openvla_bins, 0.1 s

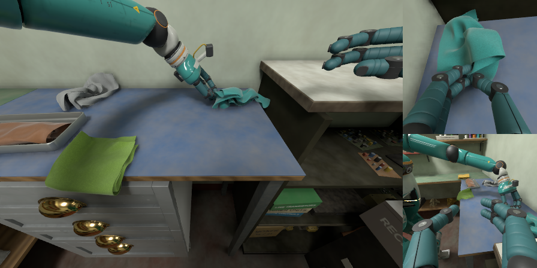R 196 -95 184, -98 9 18, 8 -65 76, 40, tips 0 -29 146, 12 28 147, -12 28 147. L 37 -128 467, 62 45 65, 6 79 -61, 0, tips 0 2 145, 12 -4 147, -12 2 145. Base. Head 0 40. Camera 1054, 0 -77 -64

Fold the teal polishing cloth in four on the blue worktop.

128 128 128 128 128 128 80 128 128 128 128 128 128 128 128 128 128 123 122 128 128 128 0 128 128 128 128 128 128 128 128 128 128 128 128 128 128
